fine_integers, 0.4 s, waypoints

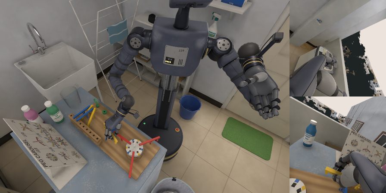R 504 -268 165, 32 -1 -95, 74 -62 26, 6, tips 14 37 124, 23 58 126, 6 58 125, -10 43 56, -22 42 51. L 515 247 656, 85 -52 4, -50 -80 33, 96, tips 15 12 123, 21 -106 124, 4 -106 125, -13 -107 122, -28 -104 102. Base. Camera 876 -25 1003, -64 -12 -76, -21 98 2
50352,-26819,16525,26625,12937,4303,641,1443,3651,12439,2340,5766,12565,620,5819,12532,-1047,4338,5554,-2207,4171,5062,51517,24677,65648,18244,-1871,17179,9600,1503,1197,12309,2112,-10564,12424,398,-10617,12530,-1256,-10691,12154,-2816,-10436,10223,0,0,0

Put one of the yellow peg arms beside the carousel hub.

51364,-24077,15889,24760,18917,2662,0,1764,5999,11485,2177,4516,12087,591,4778,12046,-1024,4282,5558,-2146,4128,5102,51547,24657,65649,18246,-1869,17177,9600,1502,1196,12309,2112,-10563,12425,398,-10616,12531,-1257,-10692,12153,-2816,-10435,10223,11,-2,1
